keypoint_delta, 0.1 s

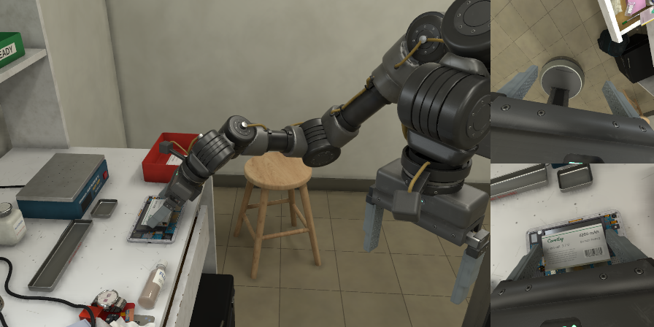R -212 622 908, -66 75 4, 7 0 100, 107. L 202 381 430, 0 100 0, -65 0 76, 110. Camera 656, 0 49 87, 100 1 0

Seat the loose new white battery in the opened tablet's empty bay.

R493500501505503503505505494 L500500500
